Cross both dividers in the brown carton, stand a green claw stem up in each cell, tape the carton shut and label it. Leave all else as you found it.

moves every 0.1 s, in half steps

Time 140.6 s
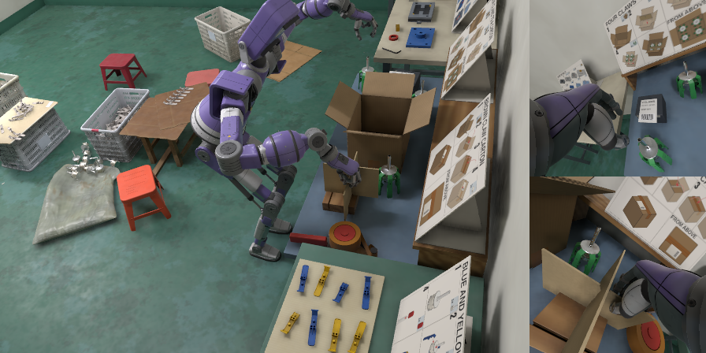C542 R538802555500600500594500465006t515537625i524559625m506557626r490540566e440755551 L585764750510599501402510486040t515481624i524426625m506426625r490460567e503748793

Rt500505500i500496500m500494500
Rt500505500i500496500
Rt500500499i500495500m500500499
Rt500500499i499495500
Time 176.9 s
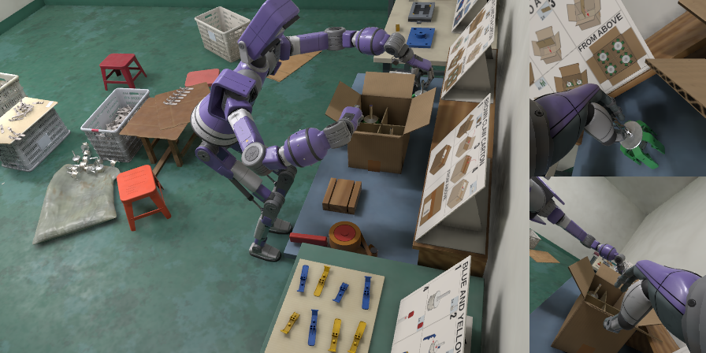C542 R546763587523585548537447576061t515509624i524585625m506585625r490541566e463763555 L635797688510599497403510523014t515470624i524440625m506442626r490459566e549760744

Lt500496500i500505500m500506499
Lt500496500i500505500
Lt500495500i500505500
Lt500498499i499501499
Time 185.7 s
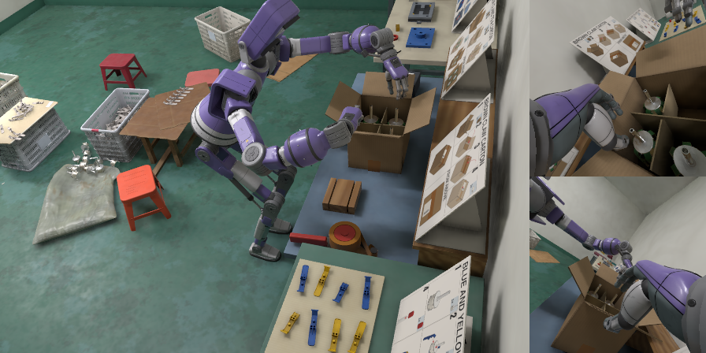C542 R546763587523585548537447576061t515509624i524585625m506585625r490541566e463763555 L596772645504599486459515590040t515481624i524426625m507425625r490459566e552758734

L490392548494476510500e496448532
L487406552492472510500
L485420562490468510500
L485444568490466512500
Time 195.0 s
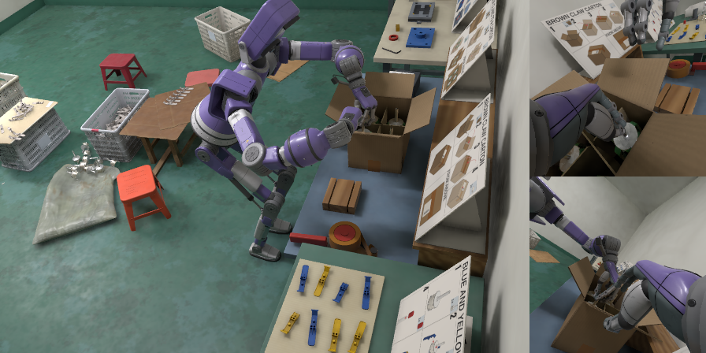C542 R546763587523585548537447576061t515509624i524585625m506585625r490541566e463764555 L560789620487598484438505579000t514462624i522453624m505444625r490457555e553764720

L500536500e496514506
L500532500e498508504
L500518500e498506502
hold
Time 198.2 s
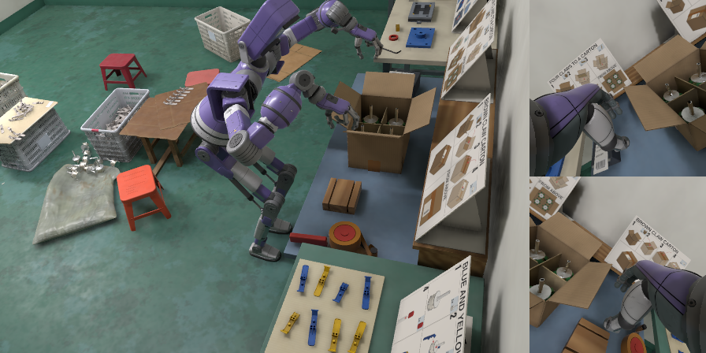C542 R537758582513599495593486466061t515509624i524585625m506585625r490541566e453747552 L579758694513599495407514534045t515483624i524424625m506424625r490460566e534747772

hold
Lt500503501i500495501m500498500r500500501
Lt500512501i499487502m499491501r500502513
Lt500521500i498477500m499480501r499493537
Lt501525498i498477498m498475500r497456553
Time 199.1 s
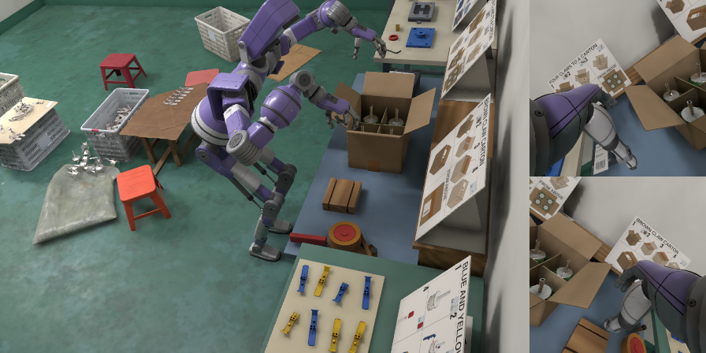C542 R537758582513599495593486466061t515509624i524585625m506585625r490541566e453747552 L579758694513599496407514534096t515512623i521395624m504394626r488400623e534747772

hold
B500499500
B500497500
B500495500
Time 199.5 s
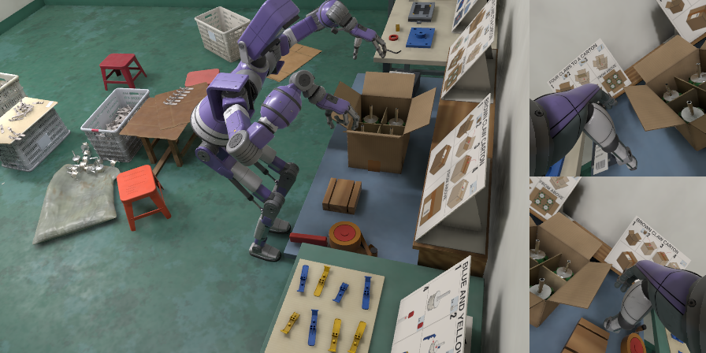C542 R537758581513599495593486466061t515509624i524585625m506585625r490541566e453747552 L578758694513599495407514534096t515512623i521395624m504394626r488394622e534747771

B500493500
B500491500
B500490500
B500488500
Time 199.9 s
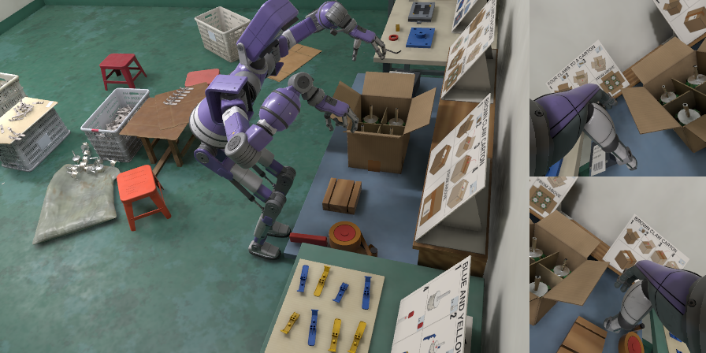C542 R536758579513599495593486466061t515509624i524585625m506585625r490541566e452747549 L577758691513599496407514534096t515512623i521395624m504394626r488394622e533747768

B500485500
B500483500
B500481500
B500480500
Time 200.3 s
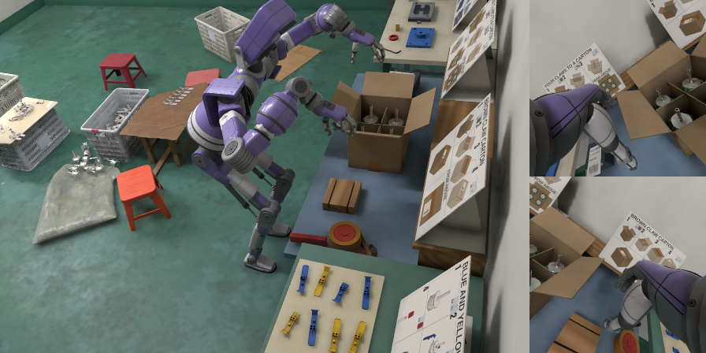C542 R533758572513599495593486466061t515509624i524585625m506585625r490541566e449747542 L575758684513599496407514534096t515512623i521395624m504394626r488394622e530747761

B500479500
B500477500
B500474501
B500472501
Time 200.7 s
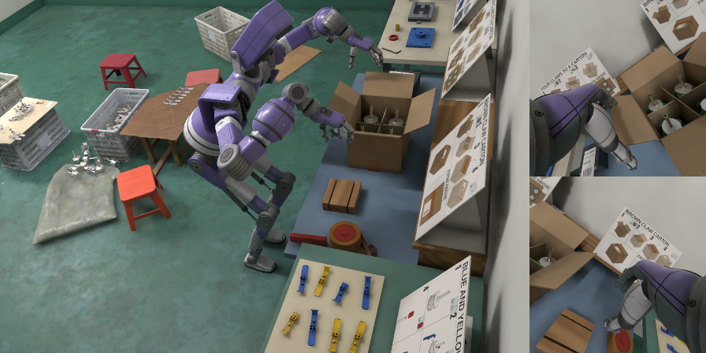C542 R530758563513599495593486466061t515509624i524585625m506585625r490541566e446747533 L571758675513599495407514534096t515512623i521395624m504394626r488394622e527747752

B500472500
B500471500
L502500502 B500469500
B500467500
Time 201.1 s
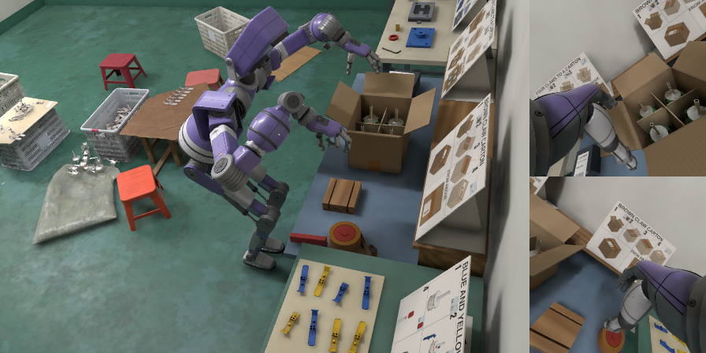C542 R527758553513599495593486467061t515509624i524585625m506585625r490541566e442747522 L568758666513599495407514534096t515512623i521395624m504394626r488394622e523747741

B500465500
B500464500
B500464500
B500464500
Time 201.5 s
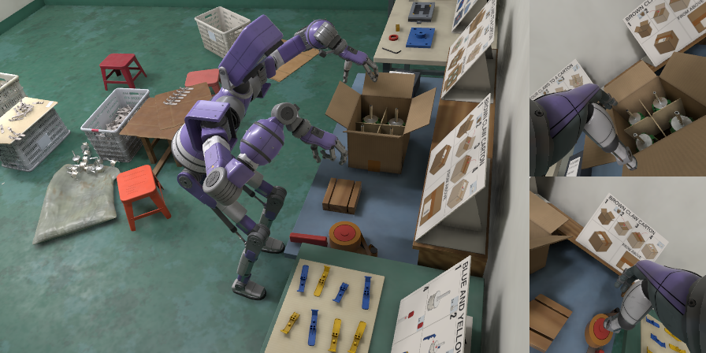C542 R521758537513599496593486466061t515509624i524585625m506585625r490541566e437747508 L562758650513599496407514534096t515512623i521395624m504394626r488394622e517747727

B500462501
B500461501
B500460500
B500459500
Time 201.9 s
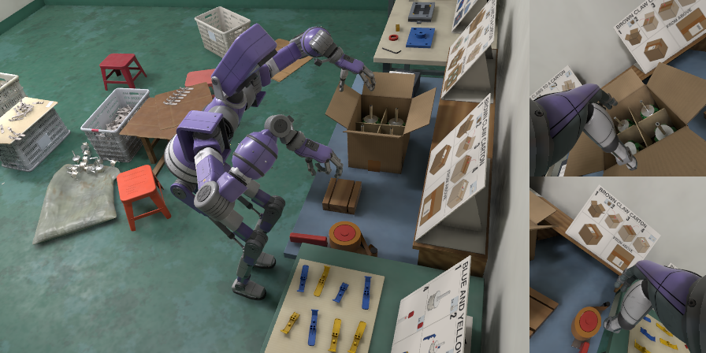C542 R515758522513599496593486467061t515509624i524585625m506585625r490541566e431747492 L556758635513599496407514534096t515512623i521395624m504394626r488394622e512747712

B500459500
B500458500
B500458500
B501457500
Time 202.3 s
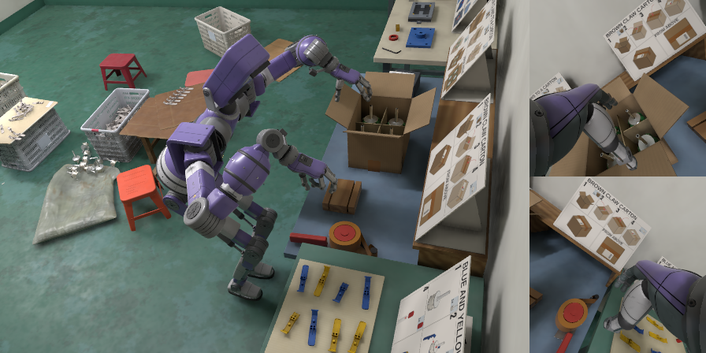C542 R509758506513599495593486467061t515509624i524585625m506585625r490541566e425747476 L550758619513599496407514534096t515512623i521395624m504394626r488394622e506747696

B501457501
B500458501
B500458500
B500458500
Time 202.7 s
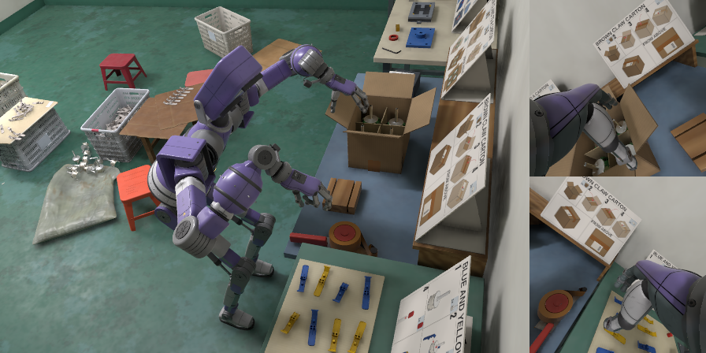C542 R503758489513599495593486467061t515509624i524585625m506585625r490541566e419747459 L544758602513599496407514534096t515512623i521395624m504394626r488394622e500747679

B500458500
B500458500
B500459500
B500460500
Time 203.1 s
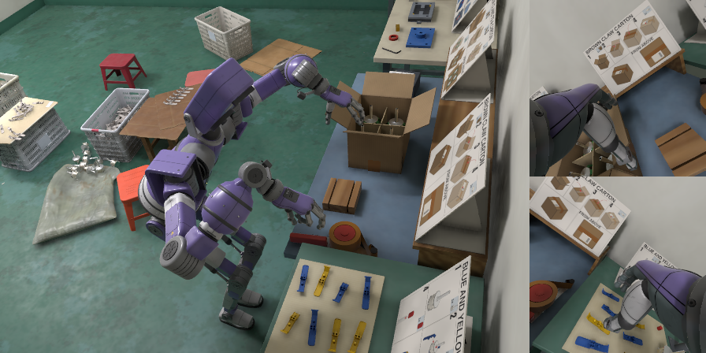C542 R497758472513599496593486467061t515509624i524585625m506585625r490541566e413747443 L538758585514599496407514534096t515512623i521395624m504394626r488394622e494747662

B500459501
B500461500
B500461500
B500462500
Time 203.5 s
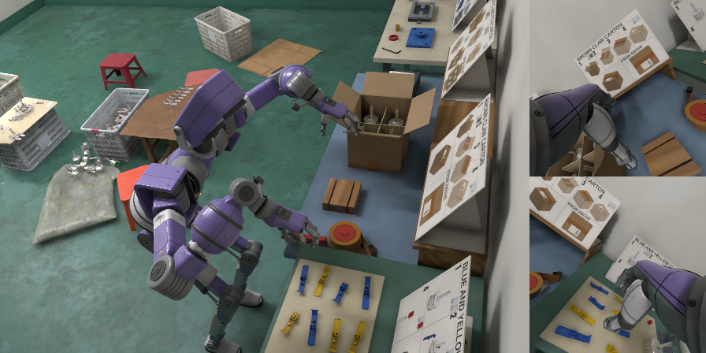C542 R492758457513599496593486467061t515509624i524585625m506585625r490541566e408747427 L533758570513599496407514534096t515512623i521395624m504394626r488394622e488747647

B500463501
B500463500
B500464500
B500466500
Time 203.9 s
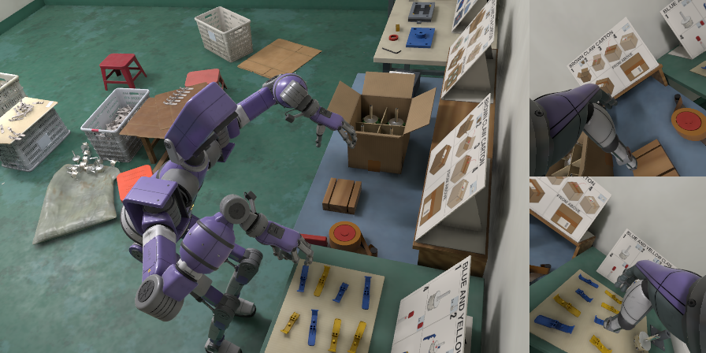C542 R486758443513599496593486467061t515509624i524585625m506585625r490541566e403747413 L527758555513599496407514534096t515512623i521395624m504394626r488394622e482747632

B500467501
B500469500
B500470500
B500472500
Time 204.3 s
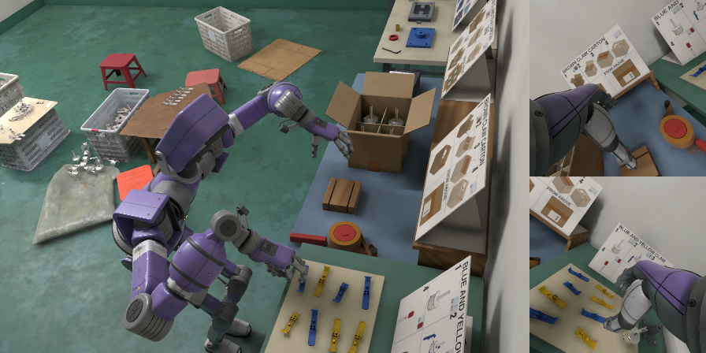C542 R482758430513599496593486467061t515509624i524585625m506585625r490541566e398747400 L523758543514599496407514534096t515512623i521395624m504394626r488394622e478747620

B500473500
B500474500
B500476500
B500479500
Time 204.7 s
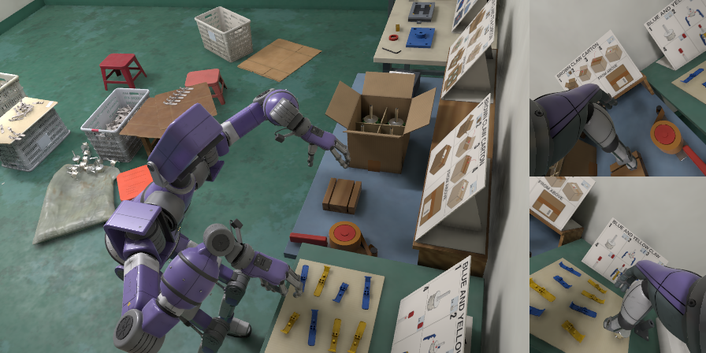C542 R478758420513599496593486467061t515509624i524585625m506585625r490541566e394747390 L519758533514599496407514534096t515512623i521395624m504394626r488394622e474747610

B500480500
B500482500
B500483501
B500486500
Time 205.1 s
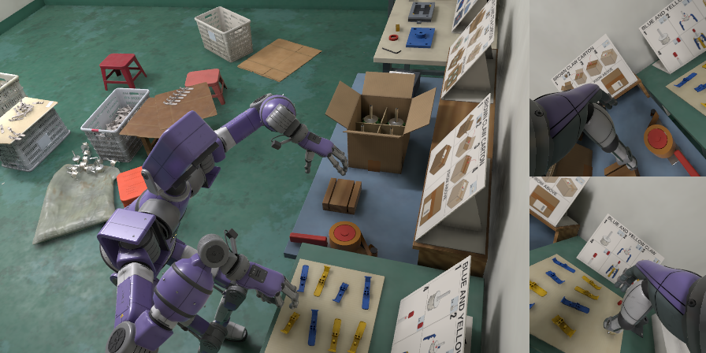C542 R476758413513599496593486467061t515509624i524585625m506585625r490541566e392747383 L516758525514599496407514534096t515512623i521395624m504394626r488394622e471747603

B500487500
B500489500
B500491500
B500494500
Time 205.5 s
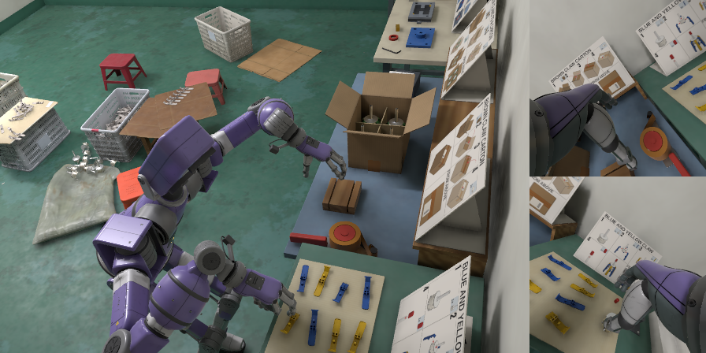C542 R474758408513599496593486467061t515509624i524585625m506585625r490541566e390747378 L515758521514599496407514534096t515512623i521395624m504394626r488394622e470747598

B500495500
hold
hold
hold
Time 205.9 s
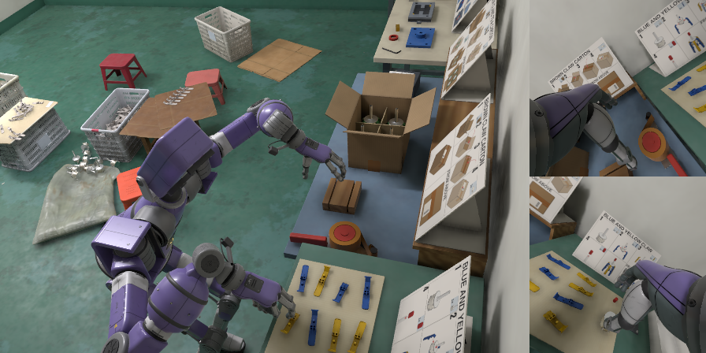C542 R474758407513599496593486467061t515509624i524585625m506585625r490541566e390747377 L514758520514599496407514534096t515512623i521395624m504394626r488394622e469747597

hold
hold
hold
hold
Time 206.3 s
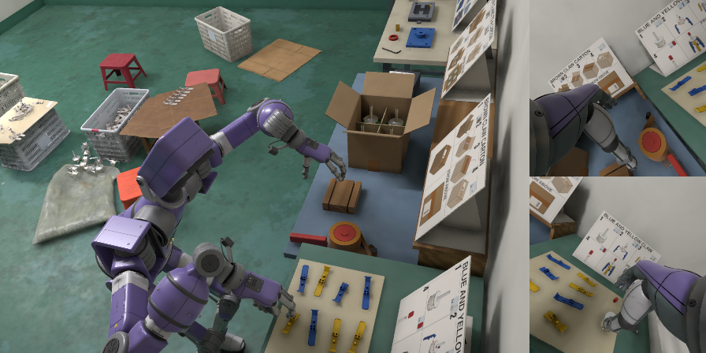C542 R474758407513599496593486467061t515509624i524585625m506585625r490541566e390747377 L514758520513599496407514534096t515512623i521395624m504394626r488394622e469747597

hold
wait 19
L496516498500488500500t500490502i500506501m500506500r500505500
L492534496498474502500t500484502i500511501m500511500r500511500
L488544496498466504500t500484501i500511500m500511500r500511500
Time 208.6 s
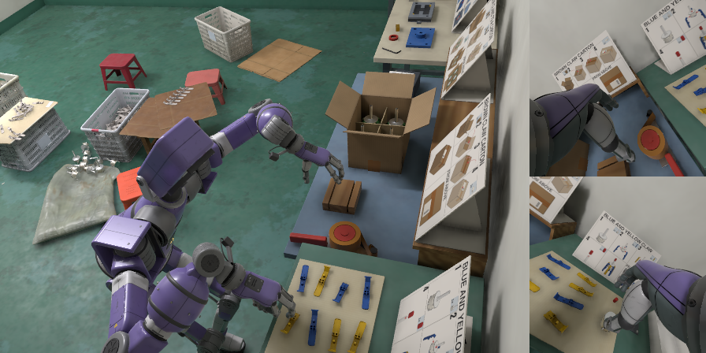C542 R474758407513599496593486467061t515509624i524585625m506585625r490541566e390747377 L513762520513599496403514522083t515501625i521404627m504401626r488401622e470747596

L488548496498462504500t500489500i500507499m500511500r500511500
L486550494500462504500t500491500i500507499m500512500r500511500
L488548494500462504500t500488500i500511500m500512500r500511500
L488548496498462504500t500488500i500512500m500512500r500511500
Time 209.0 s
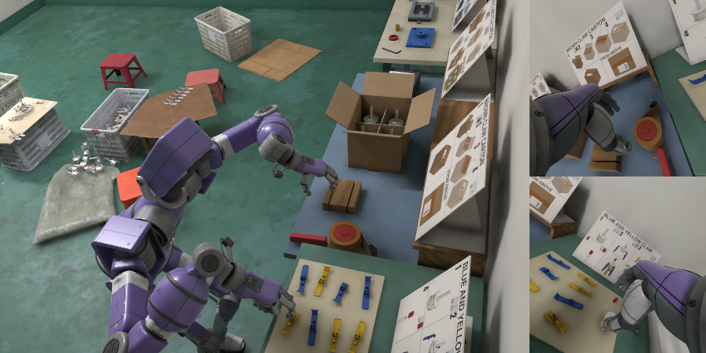C542 R474758407513599496593486467061t515509624i524585625m506585625r490541566e390747377 L510773519511599499401511495057t515487625i521416625m504416626r488415622e474750591

L488548496498462502500i500512500m500512500r500511500e518502474
L486550494500462504500t500500499i500501500m500501500r500507500e520492468
L488548494500462504500t500495499i500504500m500502499r500505500e520486466
L488550494498462504500t500499500i500503500m500503500e518486466
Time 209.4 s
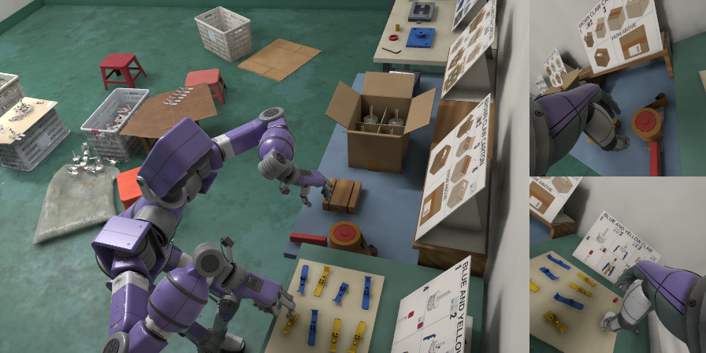C542 R474758407513599496593486467061t515509624i524585625m506585625r490541566e390747377 L508783518509600500406508467045t515481624i521422626m504422625r488424622e478750585

L488548496498462504500i500503500m500503500e516486470
L488546498498462504500i500502500e516486464
L488550496498460504500t500498500i500502500m500501500e516480466
L488548496498460502500t500499500i500501500e516484460
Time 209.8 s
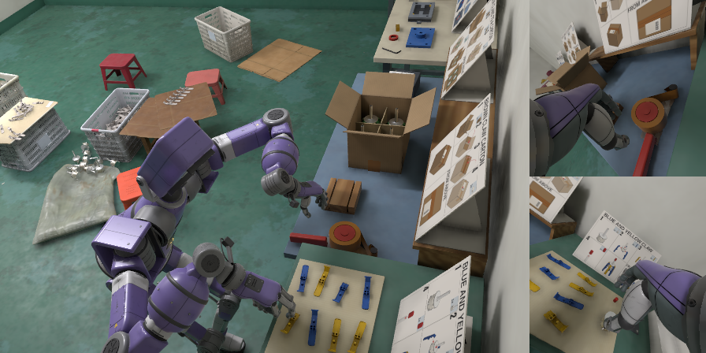C542 R474758407513599496593486467061t515509624i524585625m506585625r490541566e390747377 L505792517506600501416506446041t515481624i521425626m504424625r488425622e482747578

L488546494498462502500e516488458
Re500502500 L486550496498462504500t500501500e514496462
L488548496498462504500e512500466
L488548496498462504500e510498466
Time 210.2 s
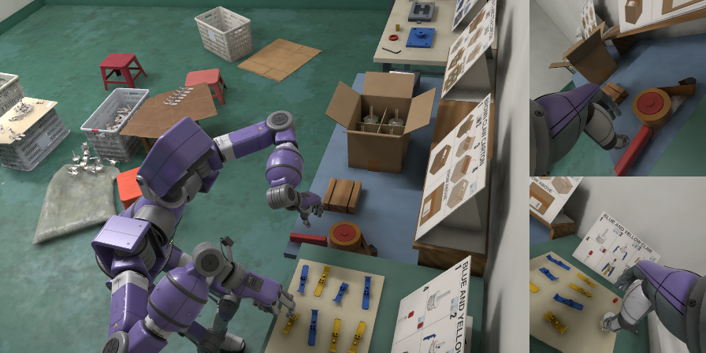C542 R474758407513599496593486467061t515509624i524585625m506585625r490541566e390747377 L502803516504600501437503422040t515481624i521426626m504425625r488425622e485745570

Re500502502 L486554496498462504500e512498462
L488548494498460504500e510488464
L488548496498462504500e508492464
L490540496498466502500e506488468
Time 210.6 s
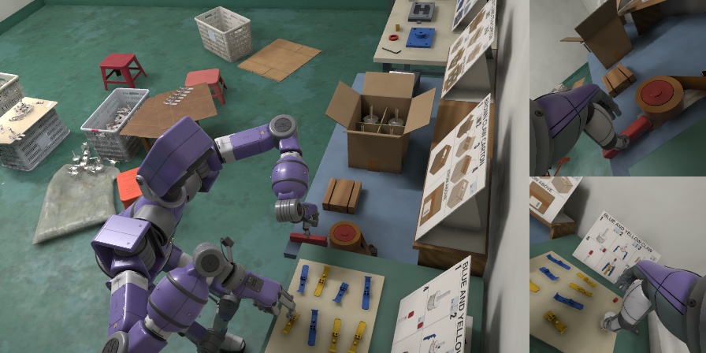C542 R474758407513599496593486467061t515509624i524585625m506585625r490541566e390747377 L500812515501600500458501409040t515481624i521426626m504425625r488425622e487744562

L490538498500472502500e506498472
L494522498500482502500e504502480
Le500500496
Re498496500 L500498500
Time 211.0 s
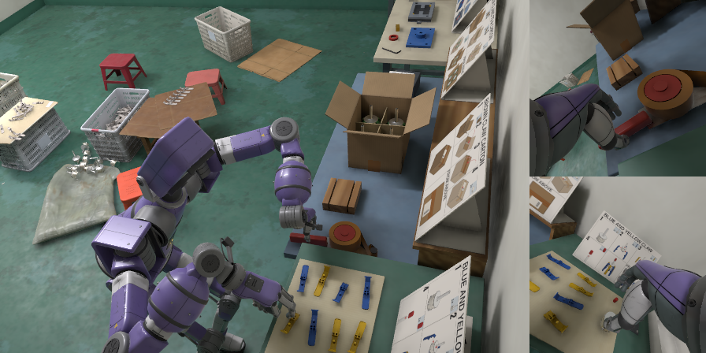C542 R474757407513599496593486467061t515509624i524585625m506585625r490541566e390747377 L499817515500600500471500404040t515481624i521426626m504425625r488425622e488744559

Le500500498
hold
hold
hold
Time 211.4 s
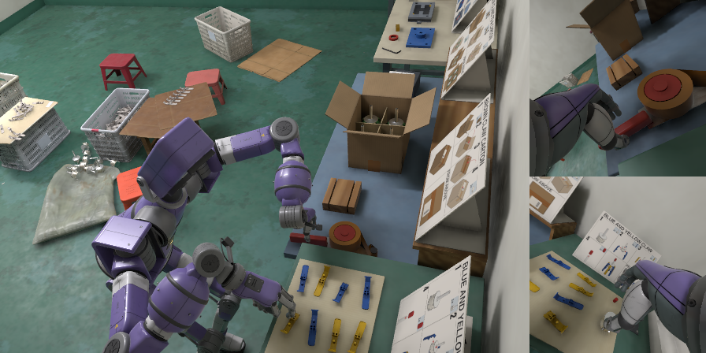C542 R474758407513599496593486467061t515509624i524585625m506585625r490541566e390748377 L499817515500600500471500404040t515481624i521426626m504425625r488425622e488744559

hold
L502518502500498500500
L502538504500496500500
L500552504
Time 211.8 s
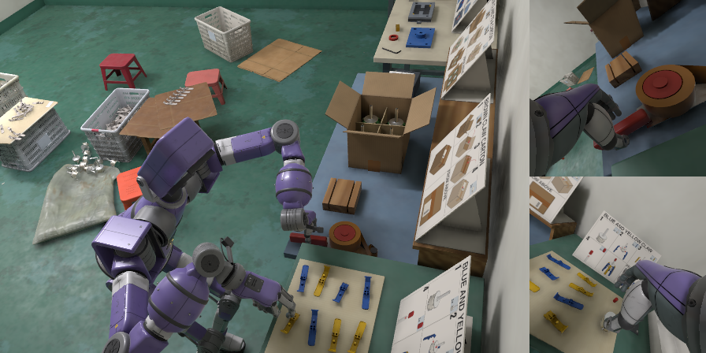C542 R474758407513599496593486467061t515509624i524585625m506585625r490541566e390748377 L499822515500600500472500404040t515481624i521426626m504425625r488425622e488746558

L500552502
L500544500
L500534500e502512490
L500524500
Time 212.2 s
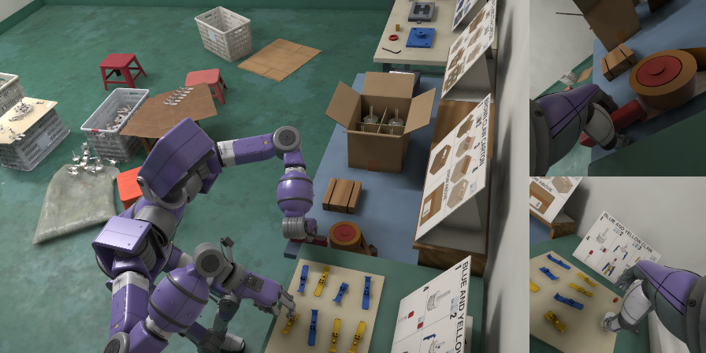C542 R474758407513599496593486467061t515509624i524585625m506585625r490541566e390748377 L499831515500600500472500404040t515481624i521426626m504425625r488425622e488751557

L500520502
L500512500
hold
hold
L498504500t500497500i500503500m500503500r500503500
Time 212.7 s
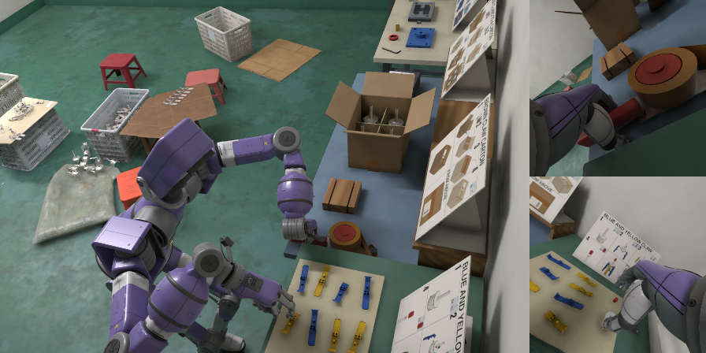C542 R473758407513599496593486467061t515509624i524585625m506585625r490541566e390748377 L499832515501600500472500404040t515481624i521426625m504426625r488425622e488751556

L498500500t500495500i500505500m500505500r500506500
L500500500m500505500
Lt500495500i500505500m500505500r500506500
L500500500t500496500i500505500m500505500r500506500
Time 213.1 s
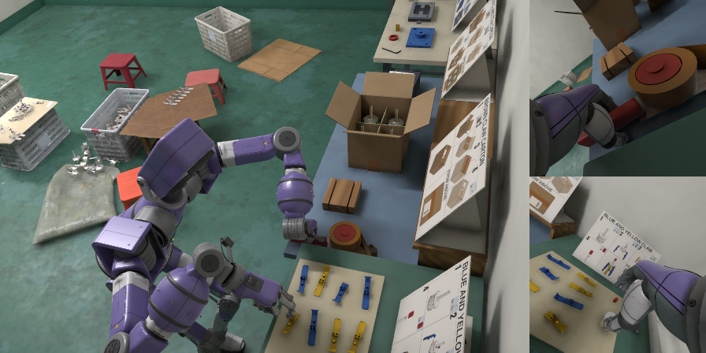C542 R474758407513599496593486467061t515509624i524585625m506585625r490541566e390748377 L499832515500600500472500404030t515476624i521431625m504432625r488432622e488751556

Lt500496500i500505500m500505500r500506500
Lt500496500i500505500m500505500r500506500
Lt500495500i500505500m500505500r500506500
Lt500495500i500505500m500505500r500503499
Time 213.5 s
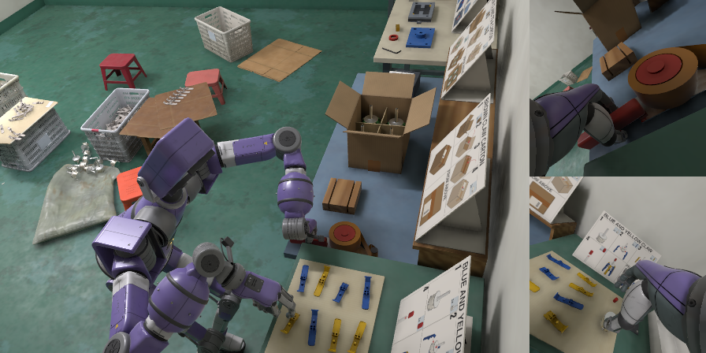C542 R474758407513599496593486467061t515509624i524585625m506585625r490541566e390748377 L499832515500600500472500404020t515472625i521437626m504437625r488438622e488751556

Lt500495500i500506500m500505500r500500499
Lt500500499i500506500m500505500
Lt501485495i500508497m500504498r500502499
Lt503469488i499515493m500507496r500503499
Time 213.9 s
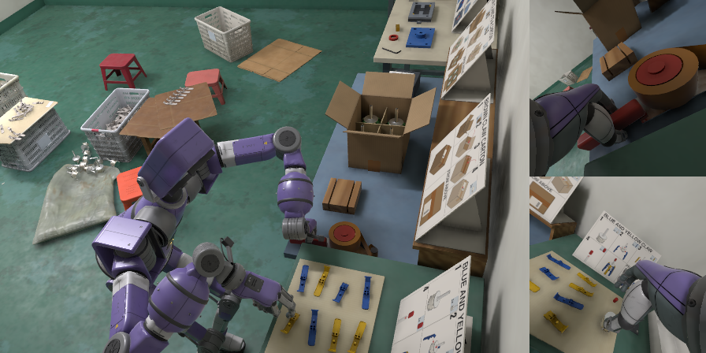C542 R474758407513599496593486467061t515509624i524585625m506585625r490541566e390748377 L499832516500600500472500404015t515471624i521441626m504441625r488439621e488751556

Lt505458480i499520490m501510494r500504499
Lt505464482r500505498
Lt503479489i500518492m500506498r500503499
Lt503482491i500520491
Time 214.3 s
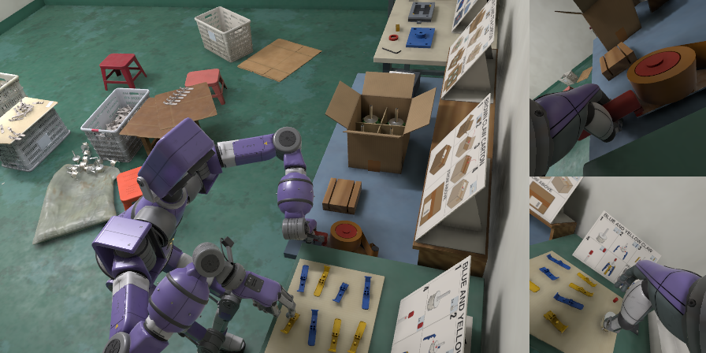C542 R474758407513599496593486467061t515509624i524585625m506585625r490541566e390748377 L499832516500600500472500404000t515453619i519445624m504449622r488443619e488751556

Li500521490r500501500
Lt504479489i499522490m501505498
hold
L500498500500500502500t503478488r500501500
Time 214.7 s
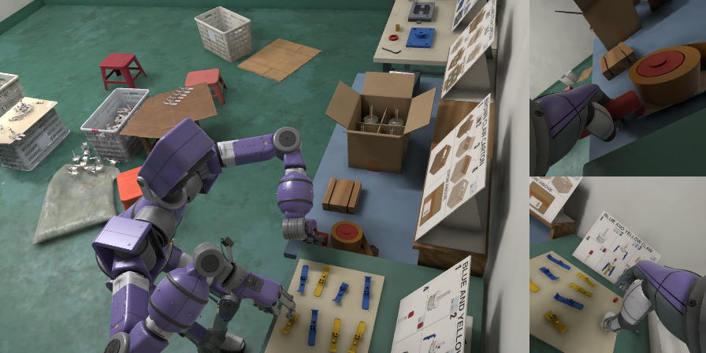C542 R474758407513599496593486467061t515509624i524585625m506585625r490541566e390748377 L499832516500600500473500404000t517453619i522445624m505451622r488444619e488751556

L498494500502500512500
L496488500506500522500m500504498
L496486500508500528500r500501500
L496488500508500526500t503477488i497522490
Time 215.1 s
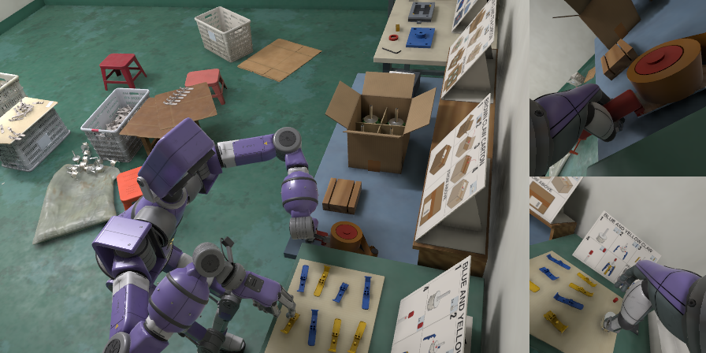C542 R474758407513599496593486467061t515509624i524585625m506585625r490541566e390748377 L498830516487599504473500404000t517453619i522446624m505451622r488445620e488751555

L498492500504502516500
L498496500502502506500t503476487m500505497r500502500
Li498523489
L500500500
Lm500505498r501503499
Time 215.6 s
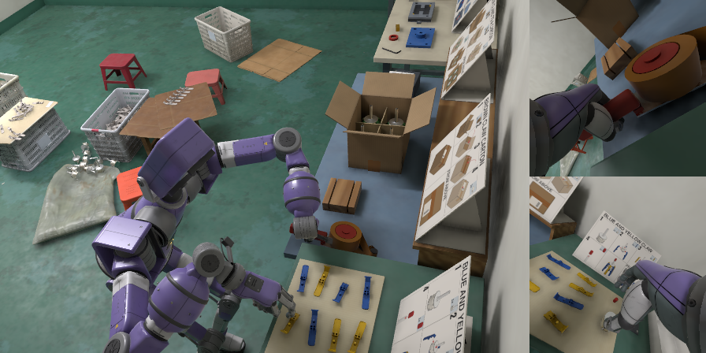C542 R474758407513599496593486467061t515509624i524585625m506585625r490541566e390748377 L497829516480598505473500404000t516453620i521445624m505451622r488445620e488751555

hold
L500500502
L502500502
hold
hold
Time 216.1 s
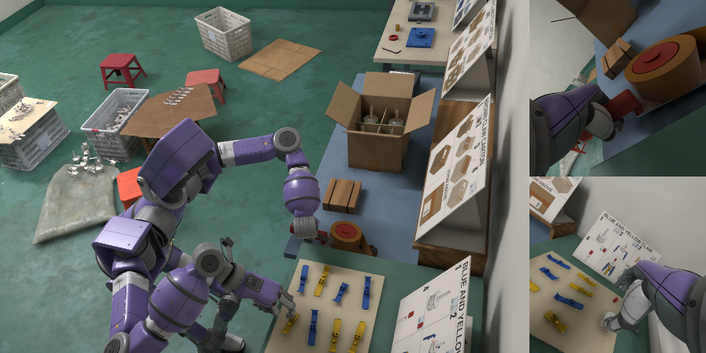C542 R474758407513599496593486467061t515509624i524585625m506585625r490541566e390748377 L497829516480598505473500404000t516453620i521445624m504452622r488446620e488751555

L500500500
hold
Lt514501503i500510495m501509492r501514492
Lt514500503m501510492
Lm501508494r501511494
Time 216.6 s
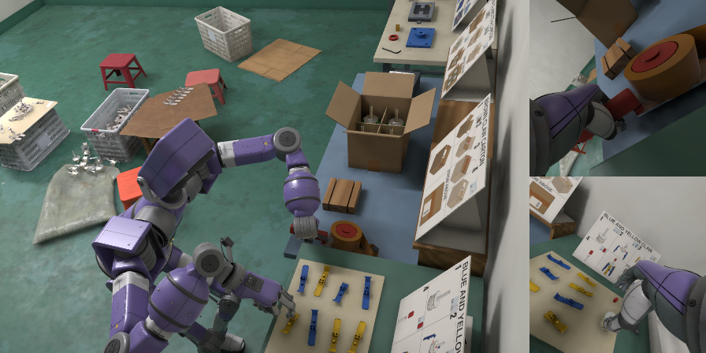C542 R474758407513599496593486467061t515509624i524585625m506585625r490541566e390748377 L497829516480598505472500404000t523460624i521448623m505458616r488454615e488751555

Lt510492498m500502499r501502499
Lt507493498m500504496r500498501
Lt505495499i499506497m500505495r500498502
Lt503499500i500505497m500503496r501506496
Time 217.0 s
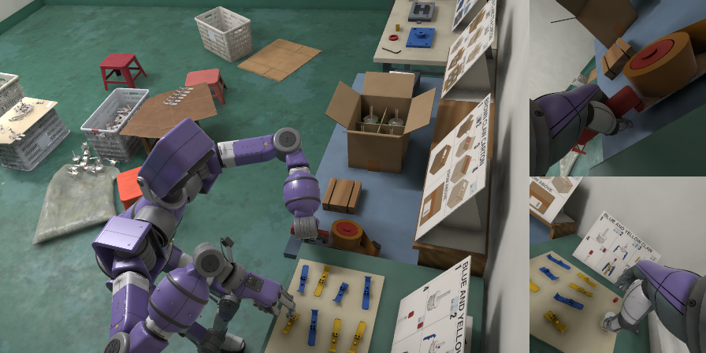C542 R474758407513599496593486467061t515509624i524585625m506585625r490541566e390748377 L497829516480598506472500404000t533459624i521452621m505462613r489455615e488751555

L500500500500498500500
hold
Lt514497497i500503498m500501498
Li499504497m500503496
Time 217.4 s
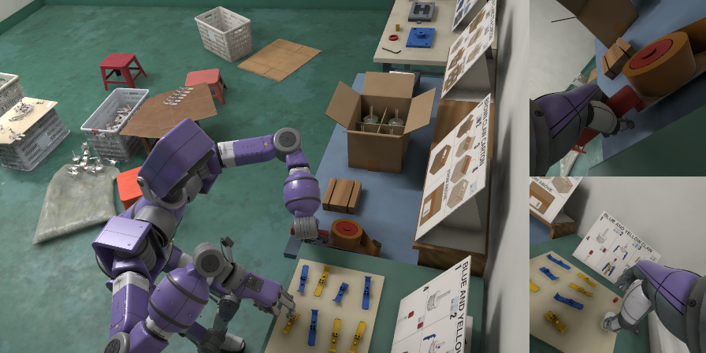C542 R474758407513599496593486467061t515509624i524585625m506585625r490541566e390748377 L497829516480598506473500404000t536462625i521455619m505463611r489460612e488751555

Lt513497497i499505497m500504496
Lt509498498i499504497r502504496
Lt505482489i499506495m501503494r501507492
Lt505480488i499506495m501509488r502511489
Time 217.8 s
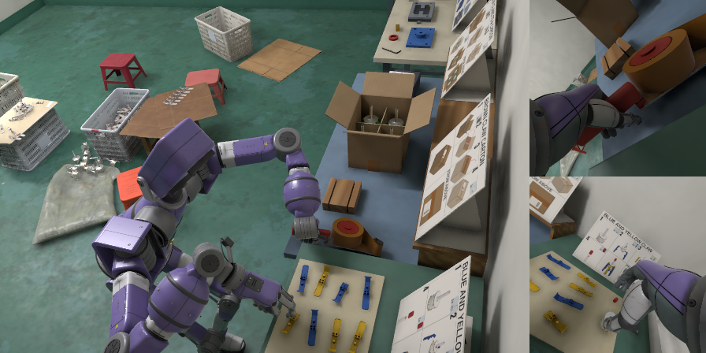C542 R474758407513599496593486467061t515509624i524585625m506585625r490541566e390748377 L497829516480598506473500404000t552460622i520459616m505467606r491464607e488751555

Lt504482489m501509488r501510489
Lt501493495i499505496m500508487r499510488
Lm499506488r498509488
Lm498504489r497508487
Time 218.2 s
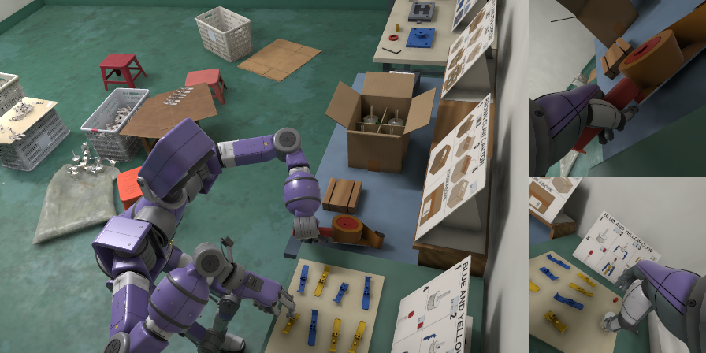C542 R474758407513599496593486467061t515509624i524585625m506585625r490541566e390748377 L497829516480598506473500404000t556447613i519464611m506476591r491476593e488751555

Lt497496499m498501493r499507487
Lt494498501i500501499m499497498r502504489
Lt504497497
Lt510497494i500503497r502501497
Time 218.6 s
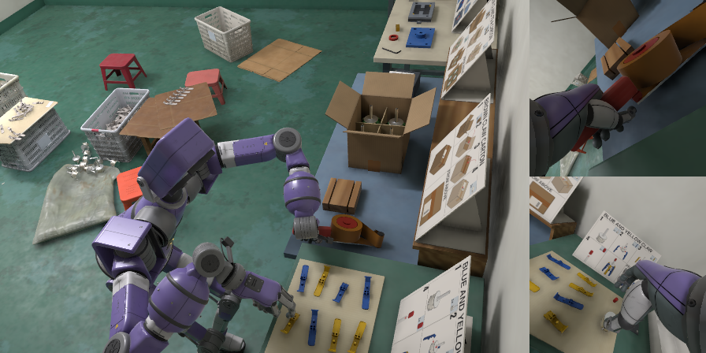C542 R474758407513599496593486467061t515509624i524585625m506585625r490541566e390748377 L497829516480598506473500404000t553446613i519466610m504476585r491482581e488751555

Lt510496494i500503497
Lt505494493i500503496r500500499
Lt500492493r501501496
Lt485480488i500499498m501497497r500494502
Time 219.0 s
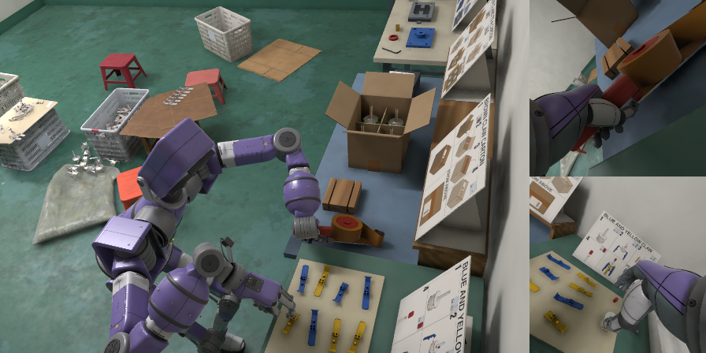C542 R474758407513599496593486467061t515509624i524585625m506585625r490541566e390748377 L497829516480598506473500404000t562442607i519469606m504475585r492482580e488751555

Lt477473480i500500497r501493503
Lt477475478i500499498m501498497r501493503
Lt481479474i499500497m501498496r500496499
Lt486481472i499500496m500498495r499499495
